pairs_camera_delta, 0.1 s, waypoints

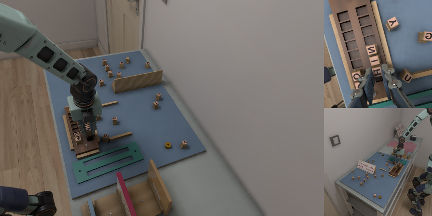R -275 83 872, -18 59 79, 90 -23 37, 17. Base. Camera 781, 11 -69 -72

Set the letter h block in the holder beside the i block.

position x=-1 y=+7 z=+7 rotation rx=+0.4 ry=+0.1 rz=-0.6 grip=-6 | base forward=+0 left=+0 turn_left=+0.0
